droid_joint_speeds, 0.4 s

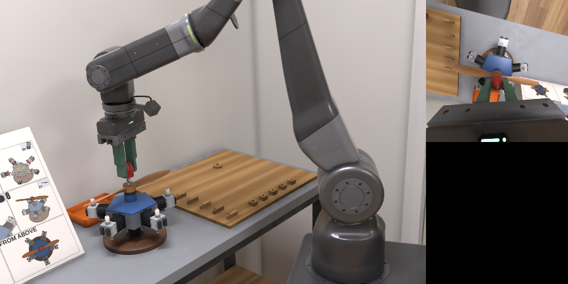R joints -11 26 85 0 69 -162, 527 22 990, 0 0 -100, 13 99 0, 26. Torso joints 405. Base. Camera -26 988 1424, 32 -89 -33, -94 -32 -6

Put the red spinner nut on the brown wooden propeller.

[0.00, 0.03, 0.05, 0.00, -0.07, 0.00, 1.00, 0.000, 0.000, 0.000, 0.000]
